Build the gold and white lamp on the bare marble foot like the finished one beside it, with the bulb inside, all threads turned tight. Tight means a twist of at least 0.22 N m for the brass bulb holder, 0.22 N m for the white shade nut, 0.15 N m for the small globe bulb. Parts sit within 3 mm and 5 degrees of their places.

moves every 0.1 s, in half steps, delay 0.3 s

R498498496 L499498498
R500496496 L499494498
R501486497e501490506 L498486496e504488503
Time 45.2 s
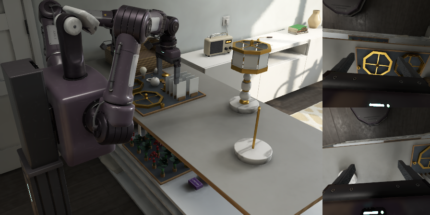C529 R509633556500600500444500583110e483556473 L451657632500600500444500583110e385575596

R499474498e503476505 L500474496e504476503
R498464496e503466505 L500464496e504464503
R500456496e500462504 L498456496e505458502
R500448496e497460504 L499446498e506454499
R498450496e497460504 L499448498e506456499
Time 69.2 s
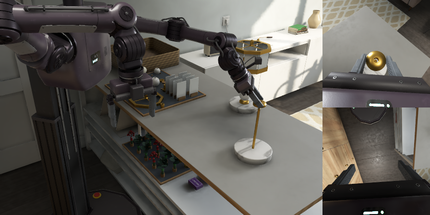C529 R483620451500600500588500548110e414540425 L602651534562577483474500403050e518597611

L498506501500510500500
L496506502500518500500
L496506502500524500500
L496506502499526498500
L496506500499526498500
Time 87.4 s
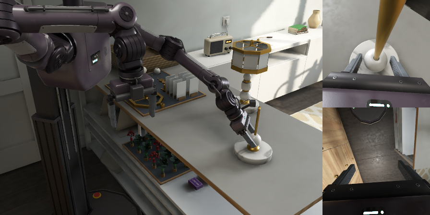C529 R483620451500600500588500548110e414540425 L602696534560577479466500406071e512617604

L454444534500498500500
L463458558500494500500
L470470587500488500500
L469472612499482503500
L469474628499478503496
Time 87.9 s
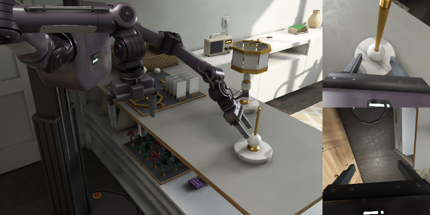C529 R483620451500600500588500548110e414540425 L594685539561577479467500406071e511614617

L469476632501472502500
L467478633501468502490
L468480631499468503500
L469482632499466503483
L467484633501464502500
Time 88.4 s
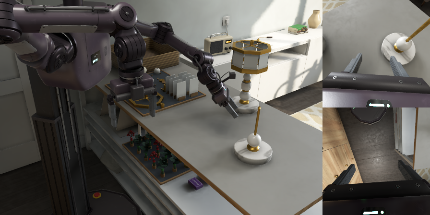C529 R483620452500600500588500548110e414540425 L585678569563577490485500401071e501607640

L465486633501464502494
L464490631501464502500
L465494633501464502500
L464496631501466502500
L464496631501470502500
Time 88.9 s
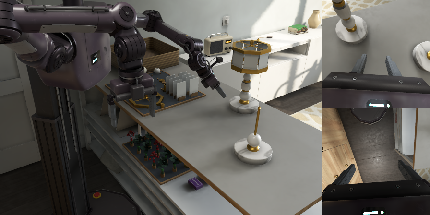C529 R483620452500600500588500548110e414540425 L576673606561578511518499402048e487596657

L464494631501472502500
L464492624498474501500
L468492610500480500500
L474492587500486500500
L481494558
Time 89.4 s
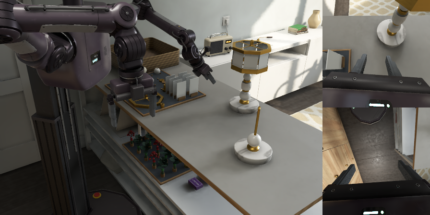C529 R483620452500600500588500548110e414540425 L566672643554579529547500412048e474583665

L490494533500498500500
hold
L496498500
hold
L497498499
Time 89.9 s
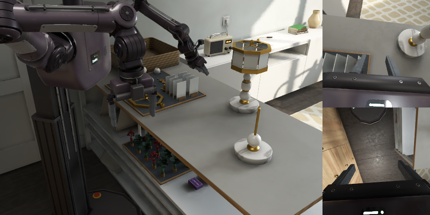C529 R483620452500600500588500548110e414540425 L561671664550579534557499418048e467575667

hold
hold
L498498496
hold
L498498496
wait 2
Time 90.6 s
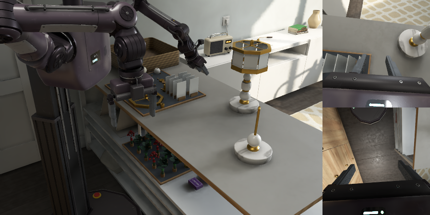C529 R483620452500600500588500548110e414540425 L561671664550579534557500418048e466575667

L492498515500498500500
L485500535500496500500
L473502567500488500500e481488503
L462504593498482501500e480488504
L452510610498476501500
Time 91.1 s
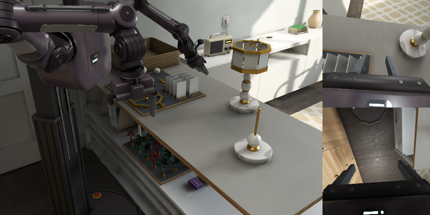C529 R483620452500600500588500548110e414540425 L560671666549580535558500419048e466574667

L443518617496470502500
L437526616496466502500
L430532610495462503500
L425542602493462504500
L422550596494464506500
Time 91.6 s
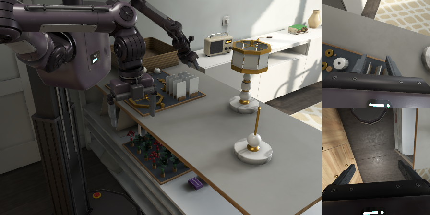C529 R483620452500600500588500548110e414540425 L548675695540581543575499433048e461570668

L421554590494466506500
L422558583494470506500
L430558572495476503500
L443554558498482501500
L461542537
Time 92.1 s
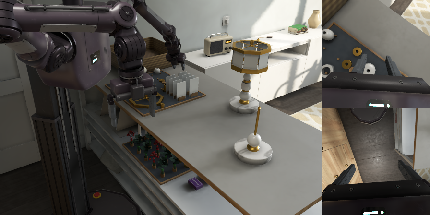C529 R483620452500600500588500548110e414540425 L527689722520585548593499463048e464574668

L478530519500498500500
L488514507
hold
hold
hold
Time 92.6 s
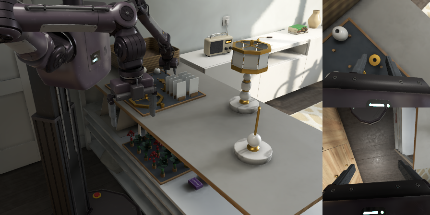C529 R483620452500600500588500548110e414540425 L516701734514587548596500473048e470583666

L499516498
L497532499
L497534499
L498524501500498500500
L497512499
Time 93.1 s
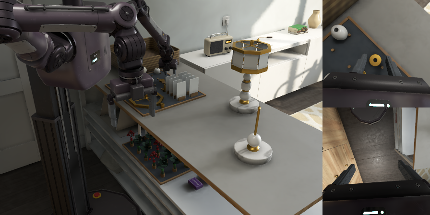C529 R483620452500600500588500548110e414540425 L516704734514587548596500473048e471585666

L496502497500500500460
L498498496500500500460
L499496498500500500460
L499496498500500500460
hold
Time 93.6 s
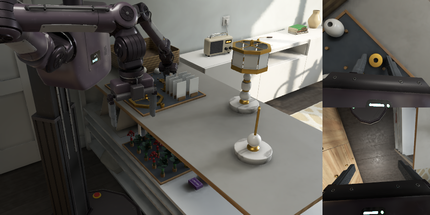C529 R483620452500600500588500548110e414540425 L516709734513587548596500473048e473590665

hold
L497494499
L497482499
L501462497
L510434481500504500500
L521414459500506500500
